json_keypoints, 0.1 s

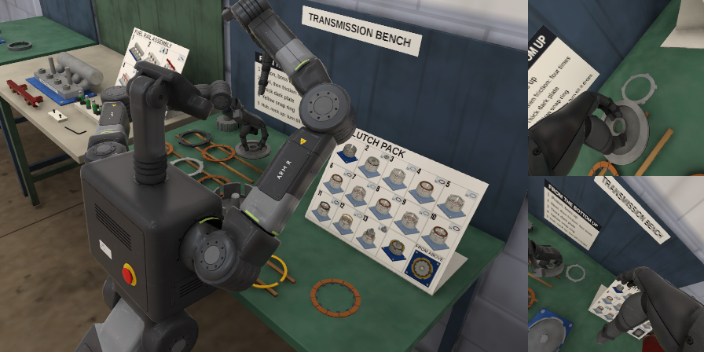R 435 49 1272, -1 0 -100, 100 0 -1, 96, tips 15 -12 123, 21 106 124, 4 106 125, -13 107 122, -28 104 102. L 569 284 945, 1 0 -100, -94 35 -1, 30, tips 15 -23 124, 25 -67 125, 7 -69 126, -10 -43 56, -22 -42 51. Base. Camera -355 -711 1713, 59 60 -55, 72 -69 2
{"right": {"points": [435.4, 49.0, 1391.7, 376.7, 48.8, 1272.1, 492.7, 48.8, 1271.4], "thumb": [14.9, -12.0, 123.1], "index": [21.1, 105.7, 124.2], "middle": [3.9, 106.3, 125.3], "ring": [-12.6, 106.7, 121.6], "little": [-28.2, 104.4, 102.2]}, "left": {"points": [568.2, 283.9, 1064.8, 545.6, 292.9, 944.6, 592.4, 275.3, 944.9], "thumb": [14.8, -23.1, 124.2], "index": [24.5, -66.9, 125.4], "middle": [6.6, -69.3, 125.8], "ring": [-10.0, -42.5, 56.0], "little": [-21.8, -41.8, 50.9]}, "base": [0.0, 0.0, 0.000]}

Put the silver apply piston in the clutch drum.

{"right": {"points": [435.4, 48.9, 1391.7, 376.6, 48.6, 1272.0, 492.6, 48.6, 1271.3]}, "left": {"points": [538.5, 260.1, 1076.5, 523.1, 269.0, 956.5, 553.3, 250.9, 956.4], "thumb": [15.8, -39.8, 120.3], "index": [23.1, -59.4, 123.5], "middle": [6.3, -59.5, 122.6], "ring": [-10.1, -42.8, 55.9], "little": [-21.2, -41.2, 50.9]}}
